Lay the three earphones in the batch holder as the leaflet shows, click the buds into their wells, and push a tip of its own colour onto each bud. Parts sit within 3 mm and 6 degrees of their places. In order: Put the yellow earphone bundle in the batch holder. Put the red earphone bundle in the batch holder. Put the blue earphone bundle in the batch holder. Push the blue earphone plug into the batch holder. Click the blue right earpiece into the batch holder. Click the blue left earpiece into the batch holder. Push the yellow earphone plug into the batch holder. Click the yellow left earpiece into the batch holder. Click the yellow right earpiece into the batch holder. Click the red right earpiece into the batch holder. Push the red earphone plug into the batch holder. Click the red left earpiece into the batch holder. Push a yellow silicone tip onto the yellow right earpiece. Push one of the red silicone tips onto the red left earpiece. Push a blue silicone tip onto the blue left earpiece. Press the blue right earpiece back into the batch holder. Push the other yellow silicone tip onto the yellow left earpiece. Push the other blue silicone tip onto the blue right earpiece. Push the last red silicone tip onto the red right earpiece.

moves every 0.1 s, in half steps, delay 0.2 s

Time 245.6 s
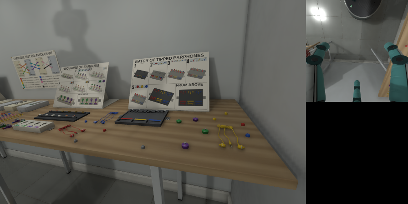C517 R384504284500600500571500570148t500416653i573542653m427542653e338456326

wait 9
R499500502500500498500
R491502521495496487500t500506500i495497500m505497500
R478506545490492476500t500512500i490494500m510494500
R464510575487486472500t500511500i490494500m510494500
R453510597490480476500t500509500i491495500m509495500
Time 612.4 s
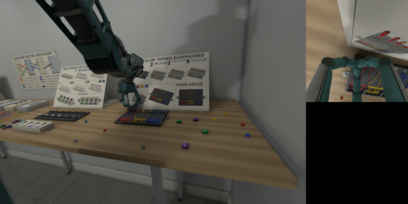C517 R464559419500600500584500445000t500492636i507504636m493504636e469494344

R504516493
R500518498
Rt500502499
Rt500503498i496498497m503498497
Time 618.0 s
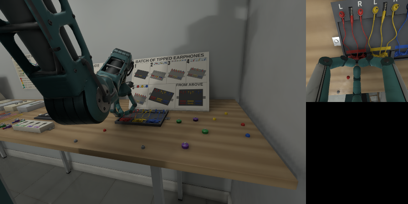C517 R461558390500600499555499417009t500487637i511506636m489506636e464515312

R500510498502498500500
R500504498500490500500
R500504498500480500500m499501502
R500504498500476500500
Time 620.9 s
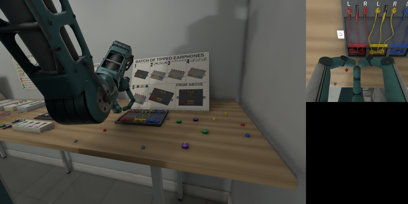C517 R460550386500600500567500425009t500487636i511506636m489507637e464515312

R506554523500534500500
R505560519500526500500
R502546510
R500528502
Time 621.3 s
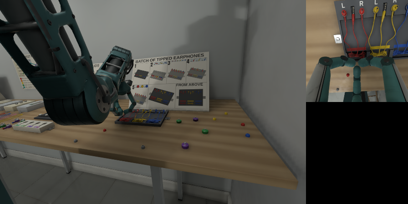C517 R461556389500600500555500417009t500487636i511506636m489507637e464515311

hold
R501504498500488500500
R501504498500478500500
R500504498500472500500
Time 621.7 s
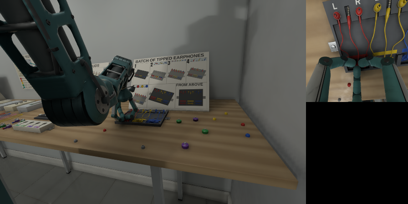C517 R461561390500600500554500416009t500487636i511506636m489507637e464515310

R501502498500470500500
R501502496500470500500
R501502496500472500500t500499502
R500502498500482500500i501501501
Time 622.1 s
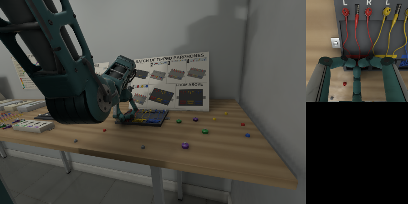C517 R461561390500600501568501427009t500488636i511506636m489507637e464514312

hold
R500504498498506499500
R501504498498514499500
R502500500498512500500
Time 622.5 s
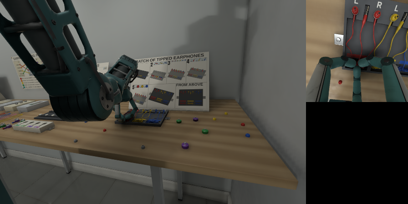C517 R461561390500600501577501436008t500488636i511506636m489506637e465514313

R500496500t500498502
R500490500500502500500
R500484500
R500486500t500500499
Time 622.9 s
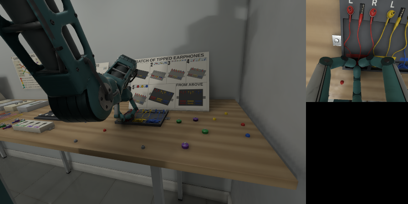C517 R461560389500600500572500431010t500487637i511507637m489506637e465514313

R500494500t500501499
hold
hold
R499478494500504500500
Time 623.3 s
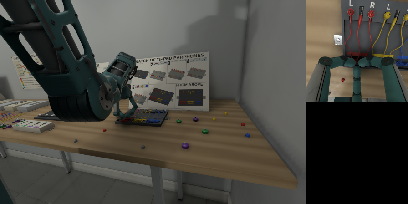C517 R461558389500600500572500431010t500487637i512507637m489506637e465514313

R498456490500508500500
R494454485500510500500
R494466483500510500500
R495482489
